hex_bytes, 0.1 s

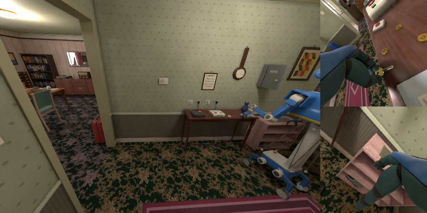R 2048 864 1389, 4 100 0, -3 0 100, 96, tips 15 -12 123, 21 106 124, 4 106 125. L 1400 826 1530, -2 100 -1, 97 2 24, 8, tips 15 -35 123, 21 -59 125, 4 -57 124. Base. Camera 838, 1 40 92, 100 -3 0

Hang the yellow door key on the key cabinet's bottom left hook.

8008008008008008000008008008008008008008008008008127FE7E0800800800FFF800800800800800800800800800800800800
